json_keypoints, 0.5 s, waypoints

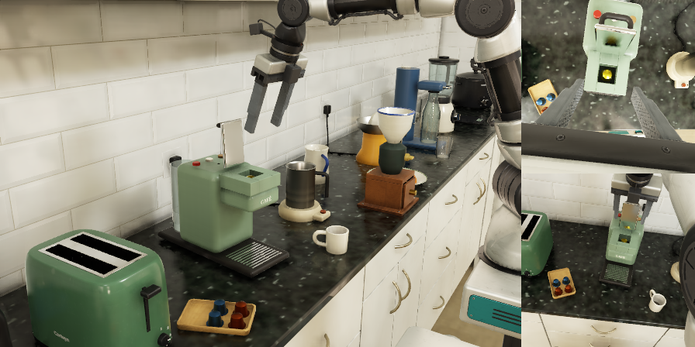R 575 112 369, 34 -5 -94, -14 -99 0, 80. Camera -74 1091 631, 53 -79 -31, -83 -56 0
{"arm": {"points": [533.7, 117.5, 481.3, 581.4, 161.0, 368.5, 567.9, 62.3, 368.8]}}

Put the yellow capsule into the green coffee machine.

{"done": true}
